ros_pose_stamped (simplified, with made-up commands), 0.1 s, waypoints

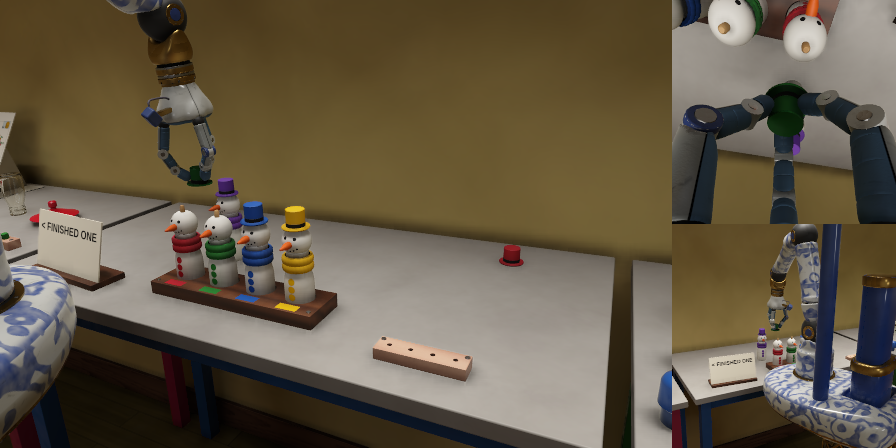R 408 -196 204, 9 -8 -99, 65 76 0, 24, tips 0 -18 146, 18 11 146, -17 10 146. Base. Camera -455 -538 392, 94 12 -31, 11 -99 -4
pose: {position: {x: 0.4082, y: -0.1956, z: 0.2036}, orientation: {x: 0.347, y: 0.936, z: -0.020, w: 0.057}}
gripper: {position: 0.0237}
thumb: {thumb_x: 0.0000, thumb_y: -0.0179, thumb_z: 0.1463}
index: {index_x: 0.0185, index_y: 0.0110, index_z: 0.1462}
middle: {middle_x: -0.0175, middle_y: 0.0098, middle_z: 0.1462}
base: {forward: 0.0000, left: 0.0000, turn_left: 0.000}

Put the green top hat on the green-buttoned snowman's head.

pose: {position: {x: 0.3545, y: -0.2402, z: 0.1995}, orientation: {x: 0.387, y: 0.920, z: -0.024, w: 0.052}}
gripper: {position: 0.0097}
thumb: {thumb_x: 0.0000, thumb_y: -0.0020, thumb_z: 0.1383}
index: {index_x: -0.0006, index_y: -0.0008, index_z: 0.1352}
middle: {middle_x: 0.0024, middle_y: -0.0019, middle_z: 0.1344}
base: {forward: 0.0003, left: 0.0003, turn_left: 0.000}
